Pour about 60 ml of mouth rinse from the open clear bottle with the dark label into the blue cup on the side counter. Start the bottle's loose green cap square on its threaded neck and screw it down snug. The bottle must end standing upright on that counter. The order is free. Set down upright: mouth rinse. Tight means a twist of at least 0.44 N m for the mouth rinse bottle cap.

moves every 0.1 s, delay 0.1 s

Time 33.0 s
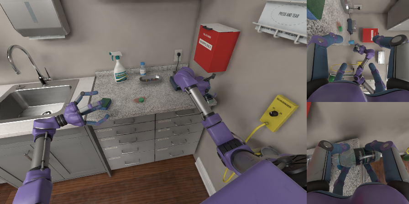C540 R586630429566566536459571443073t500453679i545498678m498545678r454502679 L429625394579500561457429556124t500572679i572500679m500428679r428500679 E473540

hold
hold
hold
hold
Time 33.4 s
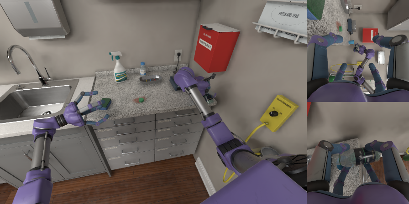C540 R586630429566566536459571443073t500453679i545498678m498545678r454502679 L429625394579500561457429556124t500572679i572500679m500428679r428500679 E473540

hold
hold
hold
hold
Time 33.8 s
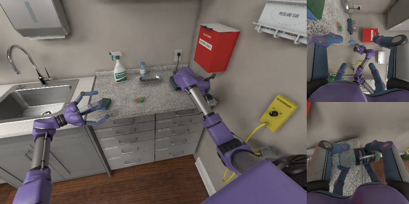C540 R586630429566566536459571443073t500453679i545498678m498545678r454502679 L429625394579500561457429556124t500572679i572500679m500428679r428500679 E473540

hold
hold
hold
hold
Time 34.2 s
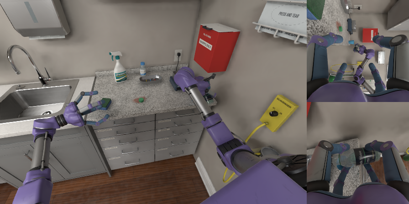C540 R586630429566566536459571443073t500453679i545498678m498545678r454502679 L429625394579500561457429556124t500572679i572500679m500428679r428500679 E473540

hold
hold
hold
hold
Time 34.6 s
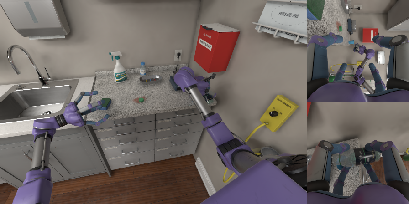C540 R586630429566566536459571443073t500453679i545498678m498545678r454502679 L429625394579500561457429556124t500572679i572500679m500428679r428500679 E473540

hold
hold
hold
hold
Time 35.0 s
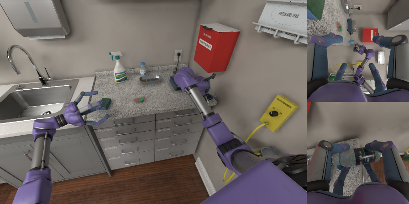C540 R586630429566566536459571443073t500453679i545498678m498545678r454502679 L429625394579500561457429556124t500572679i572500679m500428679r428500679 E473540

hold
hold
hold
hold
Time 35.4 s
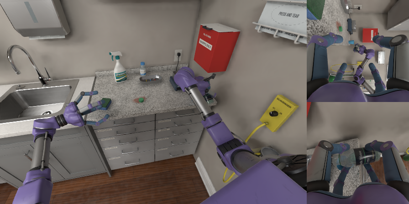C540 R586630429566566536459571443073t500453679i545498678m498545678r454502679 L429625394579500561457429556124t500572679i572500679m500428679r428500679 E473540

hold
hold
hold
hold
